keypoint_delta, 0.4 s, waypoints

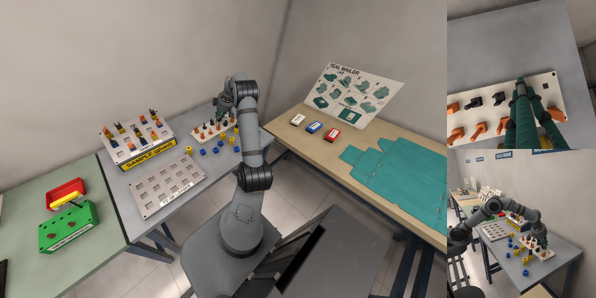R -34 615 811, -26 91 32, 36 -21 91, 26. Base. Camera 653, 0 75 66, 100 0 0

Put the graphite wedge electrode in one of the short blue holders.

R504449486504498511499502493
